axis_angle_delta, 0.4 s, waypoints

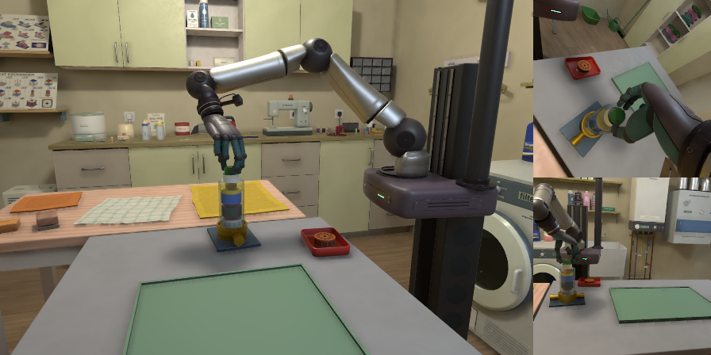R 559 69 1017, 1 1 -100, -56 83 0, 38, tips 15 20 124, 24 73 125, 6 73 125, -10 41 66, -21 39 59. Base. Camera 549 941 1187, -9 -97 -22, -100 10 0

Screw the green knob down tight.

position: -0.1 -0.1 -0.2; rotation: -0.02 0.02 1.00 40.2; gripper: 3.8; thumb: 0.0 0.0 0.0; index: 0.0 0.0 0.0; middle: 0.0 -0.1 0.0; ring: 0.0 0.0 -0.1; little: -0.1 0.0 0.0
base: 0.0 0.0 0.0
